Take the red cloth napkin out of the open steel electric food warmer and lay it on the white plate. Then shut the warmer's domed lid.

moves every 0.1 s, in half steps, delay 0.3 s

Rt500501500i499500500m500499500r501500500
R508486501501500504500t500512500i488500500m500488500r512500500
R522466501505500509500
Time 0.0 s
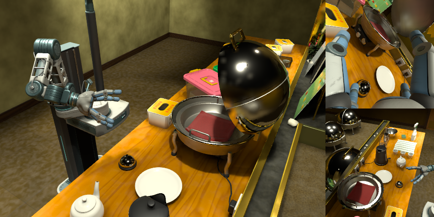C532 R442659499596529501501499400160t500407658i593500658m500593658r407500658e364606546

R542446503508498515500t500511499i489500499m500489499r511500499
R556430503511498522500t500510499i490500499m500490499r510500499
R570426505513498528500t500511500i489500500m500489500r511500500
R580430506514502530500t500513500i488500500m500488500r512500500
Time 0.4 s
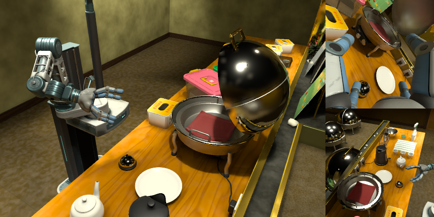C532 R445655500594533502501502400146t500418658i583500658m500583658r417500658e365606548

R590442507514506532500t500513500i488500500m500488500r512500500
R596456508514508532500t500512500i488500500m500488500r512500500
R600470508514512530500t500512500i488500500m500488500r512500500
R602480507512516530500t500512500i488500500m500488500r512500500
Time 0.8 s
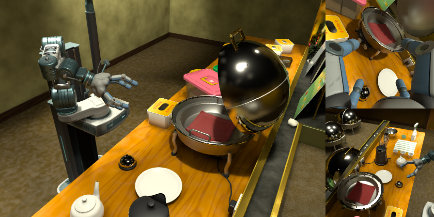C532 R460641501585552506500511401120t500431657i571500658m500571658r429500658e370605550

R604490509510520530500t500505500i488500500m500488500r512500500
R608500509511524528500t500505500i495500500m500495500r505500500
R610508510509528523500i495500500m500495500r505500500
R608512509507530521500t500506499i494500499m500494499r506500499
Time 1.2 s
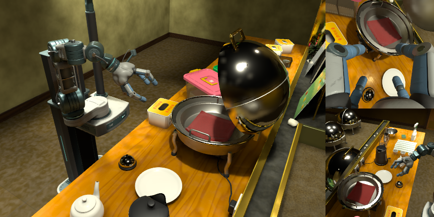C532 R481635502571570505487520403091t500446657i557500658m500557658r443500658e382605538

R606518509508532517500t500501500i498500500m500498500r502500500
R606522507506534515500
R604526507507536511500e597510498
R602528507507538507500e600512504
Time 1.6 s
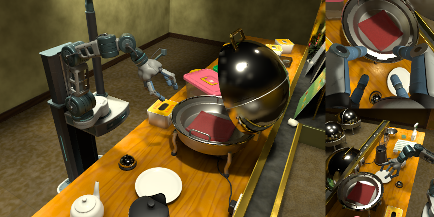C532 R503637505558581498465522409080t500451657i550500657m500550657r450500657e401605530

R598530506507538505500e603514511
R598532504506538503500
R596534504508538499500
R592534503508536497500
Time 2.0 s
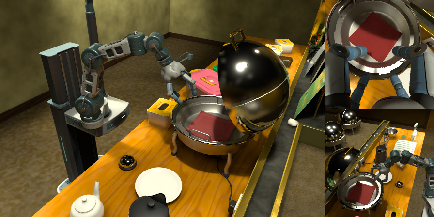C532 R525643506549586490441524423081t500450657i550500658m500550658r450500658e423607529

R589540499510536497500
R589548497510534497500
R582564492508526499500
R566580486506516503500
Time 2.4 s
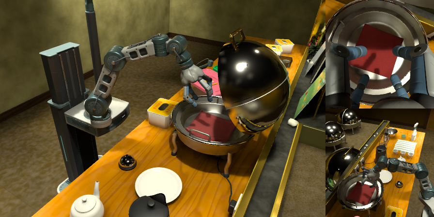C532 R545649508545588484423529443082t500450657i550500658m500550658r450500658e445611532

R549584482505508505500
R537576480503502504500
R524558483501500504500
R517542490
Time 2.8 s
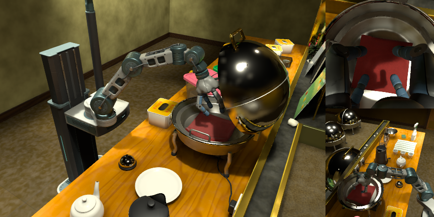C532 R560663508541590483414531459082t500450657i550500658m500550658r450500658e464619534

R509524493
R502510496500500500500
hold
hold
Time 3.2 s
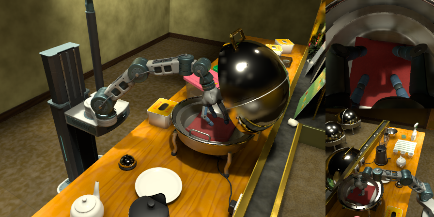C532 R566674505539591484413530460082t500450657i550500658m500550658r450500658e471625531

hold
R498500498
R499504496
R497508494
R495508493
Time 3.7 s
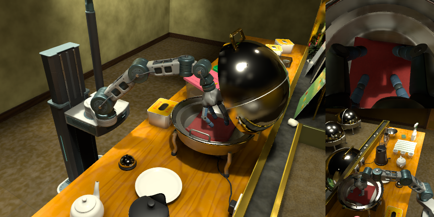C532 R566675505539591484413529460082t500450657i550500658m500550658r450500658e471626531

R495508493
R497508494
R499510496
R498510498
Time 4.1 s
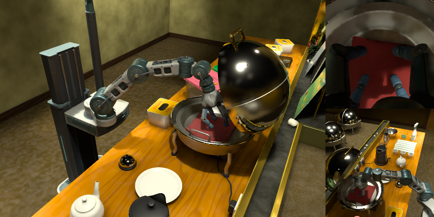C532 R565676504538591484413529460082t500450657i550500658m500550658r450500658e470626530

R500510500
R500510500
R500512500
R500512500
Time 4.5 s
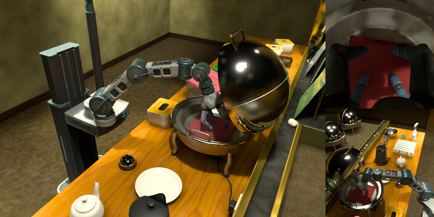C532 R565678503538591484413529460082t500450657i550500658m500550658r450500658e470626529

R500500500
hold
hold
hold
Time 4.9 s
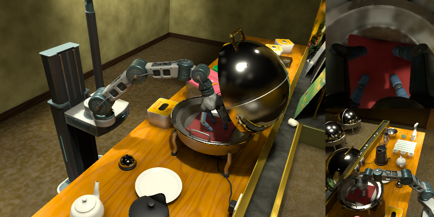C532 R565680503539591484413530460081t500450657i550500658m500550657r450500657e469626529

hold
Rr499500500
Rt500502500i497500500m500498500r502500500
R498502500t500505500i495500500m500495500r505500500
R496506501i495500500
R496508501t500505500i495500500m500495500r505500500
R496506501t500505500i495500500m500495500r505500500
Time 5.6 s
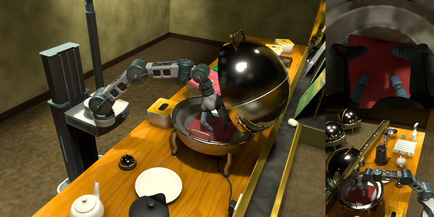C532 R565680503538591484413529460081t500450657i550500658m500550658r450500657e470626529

R498506502t500505500i495500500m500495500r505500500
R498506502t500505500i495500500m500495500r505500500
R498506502t500505500i495500500m500495500r504500500
R496506501t500505500i495500500m500496500r504500500
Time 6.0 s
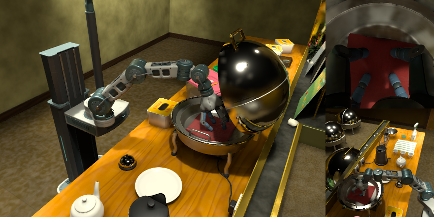C532 R564681503539591484413530460068t500456657i544500658m500544657r456500657e469626529

Rt500505500i495500500m500496500r504500500
R496506501t500505500i495500500m500496500r504500500
R496506501t500505500i495500500m500496501r504500501
R496506501t500505500i495500500m500497501r503500501
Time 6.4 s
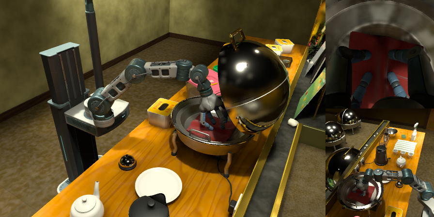C532 R563681504539591484413530460056t500463657i538500658m500537657r462500657e468625529

Rt500505500i495500500m500497501r503500501
R498506500t500505500i495500500m500496500r504500500
R496506501t500505500i495500500m500496500r504500500
R496506501t500505500i495500500m500496500r504500500
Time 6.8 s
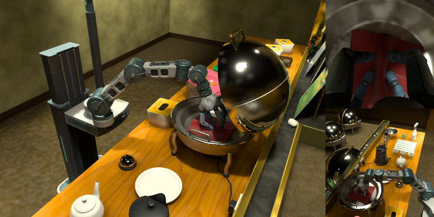C532 R562681504539591484413530460044t500469657i533500658m500532657r468500657e467625529

R496504501t500505500i495500500m500497501r503500501
R498504502t500505500i495500500m500497501r503500501
R498504502t500505500i495500500m500497501r503500501
R496506501t500505500i495500500m500496501r504500501
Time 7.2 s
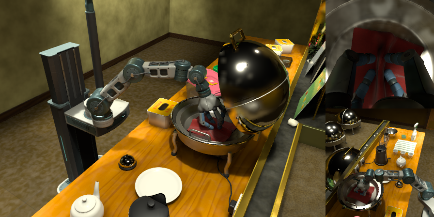C532 R561682504539591484413530460032t500475657i527500658m500526657r473500657e466625529

R496506501t500505500i495500500m500496500r504500500
R496506501t500505500i495500500m500496500r504500500
R496506501t500505500i495500500m500496500r504500500
Rt500505500i494500500m500496501r503500501
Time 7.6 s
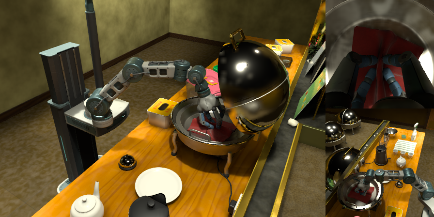C532 R561682505539591484413530460021t500481658i522500658m500521657r478500657e465624529

R496506501t500506500i494500500m500497501r503500501
Rt500506499i494500499m500496500r504500500
R496506501t500506499i493500499m500495500r504500500
R496508501t500503499i492500499m500495500r505500500
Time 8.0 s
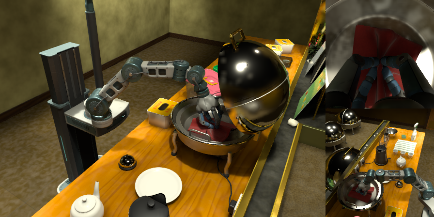C532 R560683505539591484413530460011t500486658i516500658m500516657r483500657e464624529

Ri497500499m500499500r505500500
R498510502t500506497i492500496m500495498r505500498
Rt500516492i479500488m500482490r518500490
Rt500523486i467500478m500470480r529500480
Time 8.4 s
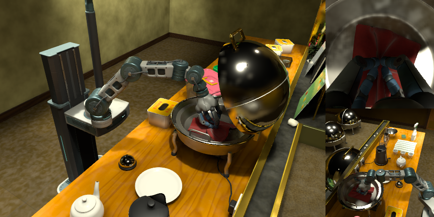C532 R559683505539591484414530460007t500488659i514500660m500514658r485500658e463623529

Rt500527483i462500473m500465475r534500475
hold
R498498502
R496486501500498500500
R494462503
R487438504499500496500
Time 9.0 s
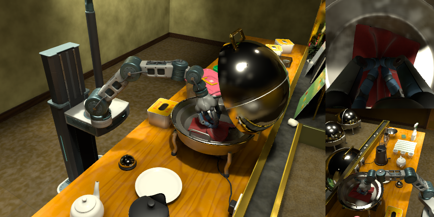C532 R559683505539591484414530460005t500489659i513500659m500513658r487500658e463623529

R485418506499500494500
R483404508499500496500
R481396508497500496500
R483396510497500496500
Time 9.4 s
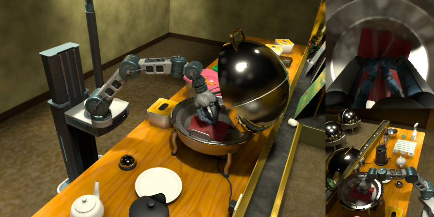C532 R557675506540590484414531459005t500489659i513500659m500513658r487500658e460621530

R481402508499502496500
R485414506499502496500
R489432505
R491448505498500498500
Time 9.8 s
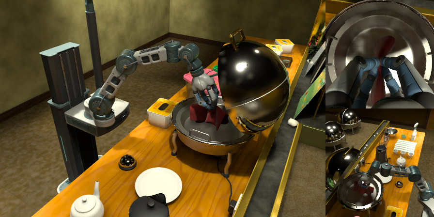C532 R553654508544588482416534458005t500489659i513500659m500513658r487500658e457615534

R494470503
R496488500498500500500
hold
hold
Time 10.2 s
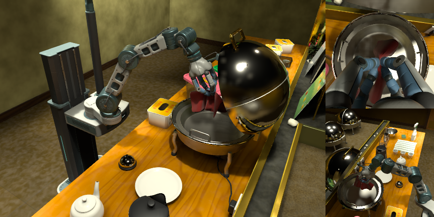C532 R551639509546587482416536458005t500489659i513500659m500513658r487500658e460612539

hold
hold
hold
hold
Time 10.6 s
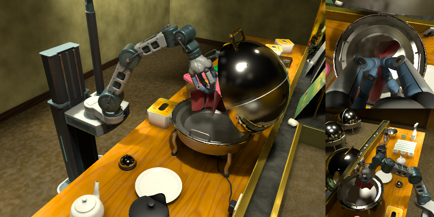C532 R550638509546587481416536458005t500489659i513500659m500513658r487500658e460612541

hold
hold
hold
hold
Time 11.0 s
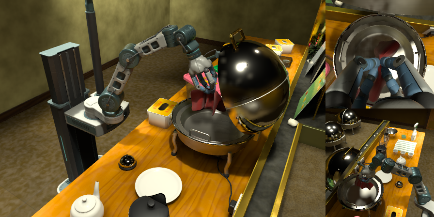C532 R550638509546587481416535458005t500489659i513500659m500513658r487500658e460612541

hold
hold
R486500482500504500500
R470500462500510500500
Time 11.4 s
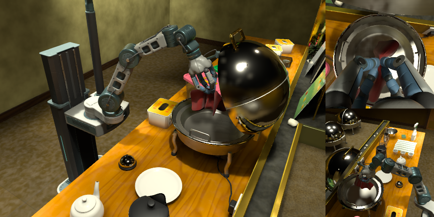C532 R550638509546587481416535458005t500489659i513500659m500513658r487500658e460612541

R455498440500514500500
R448500429500518500500
R443502422500520500500
R440500418500520500500
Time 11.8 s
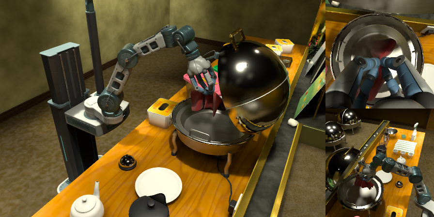C532 R548638505546587479415535461005t500489659i513500659m500513658r487500658e458611539

R440500418500520500500
R440502418500520500500
R439502420500520500500
R439500420500520500500
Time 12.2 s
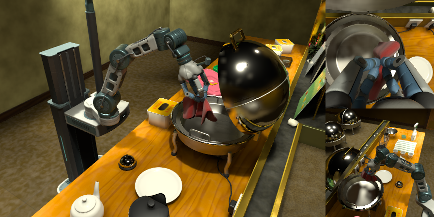C532 R536637489543586473411536473005t500489659i513500659m500513658r487500658e451610534

R441506420500520502500
R441516420500520502500
R448538429502520502500
R457560442504518502500
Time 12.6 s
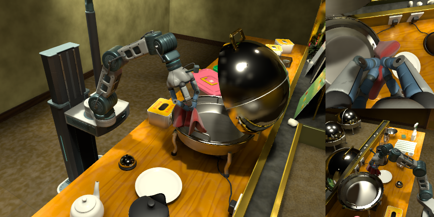C532 R523638472538586468408536486005t500489659i513500659m500513658r487500658e445610528

R471580458504514502500
R478592469504510502500
R481594475504508502500
R483596476506508503500
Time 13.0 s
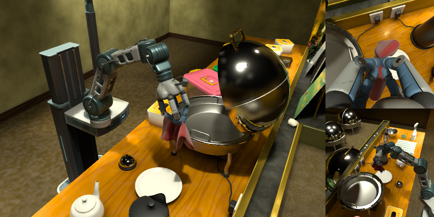C532 R512645456532588464406534500005t500489659i513500659m500513658r487500658e439611521

R485596476506508503500e489518476
R483594476506508503500e493520475
R482582480504508502500
R488566484504506502500
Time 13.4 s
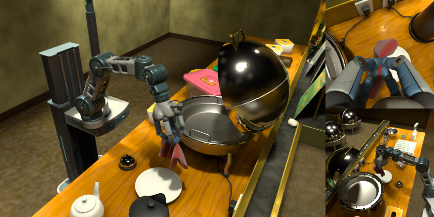C532 R508665450527589464405532508005t500489659i513500659m500513658r487500658e433613516

R491550489502504502500
R493534491502504500500
R495516495
R498504498
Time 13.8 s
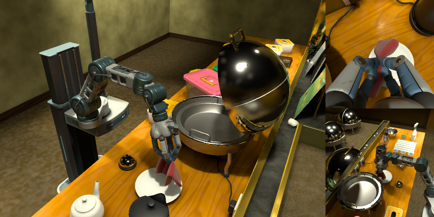C532 R505683446523591466405529514005t500489659i513500659m500513658r487500658e433617512

hold
hold
hold
R494510499
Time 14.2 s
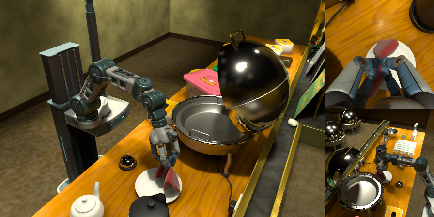C532 R504687445522591466406529516005t500489659i513500659m500513658r487500658e433618511

R488524497
R483536492
R479542491
R477548493
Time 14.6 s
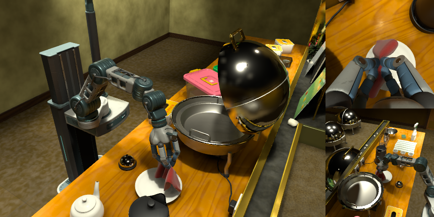C532 R503688445522591466406529516005t500489659i513500659m500513658r487500658e433618511

R475548491
R471548490
R469544490
R469538492
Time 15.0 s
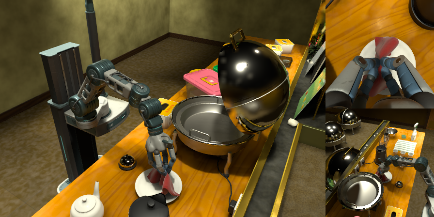C532 R499697443522591466406529516005t500489659i513500659m500513658r487500658e431618509

R473534493
R479526493
R485518494
R490510497
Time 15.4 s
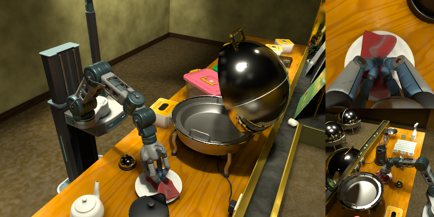C532 R493706441522591466406529516005t500489659i513500659m500513658r487500658e429620507

R496504500
hold
hold
hold
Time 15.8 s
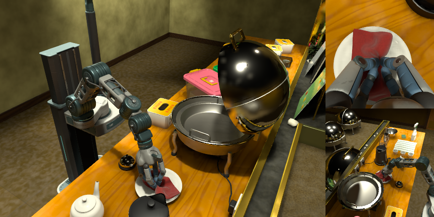C532 R489710440522591466406529516005t500489659i513500659m500513658r487500658e427620506

R500498500
R500496500t500519487i471500479m500473481r526500481
R500490500t500495498i496500493m500496494r503500494
R500480502t500479499i518500498m500519499r481500499
R497464508498500498500t500478500i524500499m500526500r475500500
R492448513495498495500t500478500i527500501m500528501r472500501e469482524
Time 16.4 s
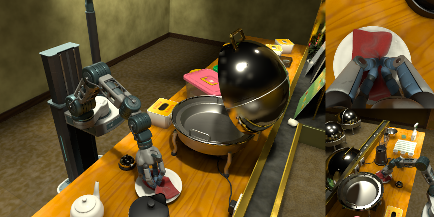C532 R489710440522591466406529516005t500489659i513500659m500513658r487500658e427620506

R487426521493496493500t500488500i515500501m500515501r486500501e453474535
R483408526491496493500m500504501e446468542
R486398533491494491500t500498500r501500500
R487398537491494489500r501500500
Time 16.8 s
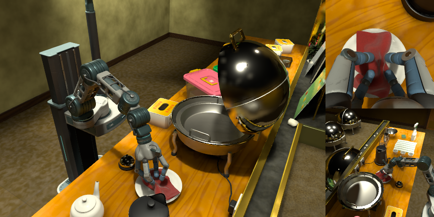C532 R489703441524590465406531515048t500467658i533500657m500534657r466500657e424617509

R495398540489492489500m500499500
R502402547487492488500
R507404553486492486500
R509404554486492484500
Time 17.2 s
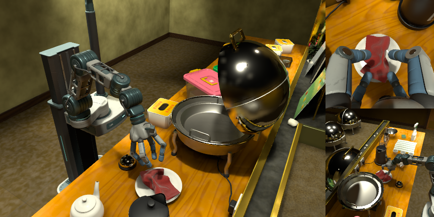C532 R486682447532586460408538509058t500462657i539500657m500539658r461500657e411610519

R511406554486492484500
R511408554486492486500
R511406554484492486500
R511406554486490486500
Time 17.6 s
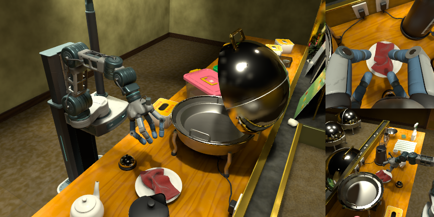C532 R487661458543577453412548499058t500462657i539500657m500538658r461500657e400606529

R513406554486490484500
R517408555486492484500
R526410554486492486500
R538414553486492486500
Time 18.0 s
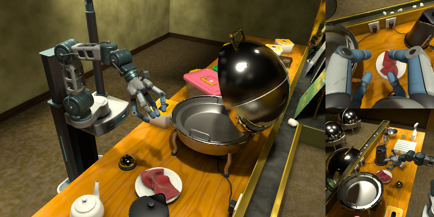C532 R490641469554567449418557487058t500462657i539500658m500538658r461500657e391605535

R550420551486492486500
R560424550486494486500
R565426548487494488500
R567426549487494488500
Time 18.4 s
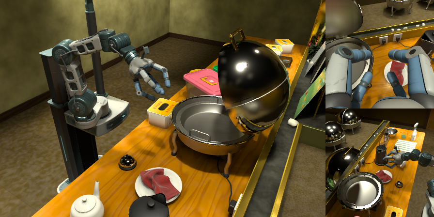C532 R495622481564554446426563476058t500462657i539500658m500538658r461500657e389606534

R567428549488494486500
R567428549486494486500
R567428549486494486500
R567426549488494486500
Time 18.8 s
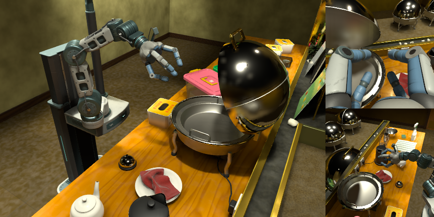C532 R508605491572543445434567467058t500462657i539500658m500538658r461500657e402605532

R567426549488494486500
R567428549485492488500e594510538
R569428545486492486500e597514544
R572430539488494486500e601512549
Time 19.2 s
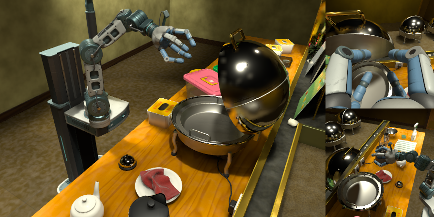C532 R522590501578531446442570457058t500462657i539500658m500538658r461500657e419605536

R584440519489496489500e603512545
R593456497491496491500e606516535
R584474474e593520518
R569488466e574518503
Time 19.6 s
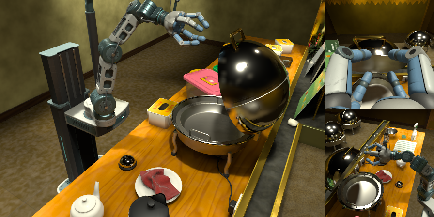C532 R536574511583520448451570449058t500462657i539500658m500538658r461500657e439607546

R550494470
R533498476
R516498486
R505498495
